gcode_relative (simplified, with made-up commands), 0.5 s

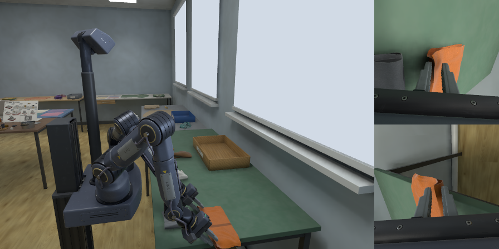R 445 -388 29, 68 -1 -73, -73 1 -68, 16. L 447 -172 28, 68 0 -73, 73 -1 68, 16. Base. Camera 198 -1098 688, 19 95 -25, 98 -20 0

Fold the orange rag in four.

T1 G91 G1 X-13.1 Y0.6 Z14.5
T2 G91 G1 X-13.4 Y0.8 Z14.1
